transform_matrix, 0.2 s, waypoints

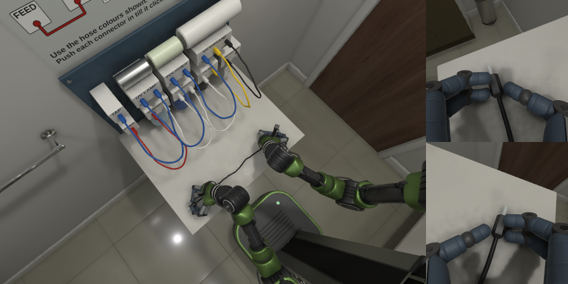R 473 -192 8, 12 -71 -69, -91 -36 22, 15, tips 0 -17 129, 12 16 131, -12 16 130. L 476 290 8, 13 71 -69, 90 -38 -22, 15, tips 0 16 130, 12 -16 131, -12 -15 130. Base. Camera 417 254 991, 20 -20 -96, -65 -76 2
right matrix: 0.408 -0.906 0.116 0.473 -0.604 -0.363 -0.710 -0.192 0.685 0.220 -0.695 0.008; gripper: 0.015; thumb: 0.000 -0.017 0.129; index: 0.012 0.016 0.131; middle: -0.012 0.016 0.130
left matrix: 0.421 0.898 0.128 0.476 0.595 -0.381 0.708 0.290 0.684 -0.222 -0.695 0.008; gripper: 0.015; thumb: 0.000 0.016 0.130; index: 0.012 -0.016 0.131; middle: -0.012 -0.015 0.130
base: 0.000 0.000 0.000

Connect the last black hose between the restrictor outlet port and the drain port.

right matrix: 0.408 -0.906 0.114 0.473 -0.604 -0.362 -0.710 -0.192 0.684 0.221 -0.695 0.006; gripper: 0.008; thumb: 0.000 -0.012 0.129; index: 0.012 0.011 0.131; middle: -0.012 0.012 0.131
left matrix: 0.422 0.898 0.127 0.476 0.596 -0.381 0.707 0.289 0.683 -0.223 -0.696 0.006; gripper: 0.007; thumb: 0.000 0.011 0.130; index: 0.012 -0.011 0.131; middle: -0.012 -0.011 0.131
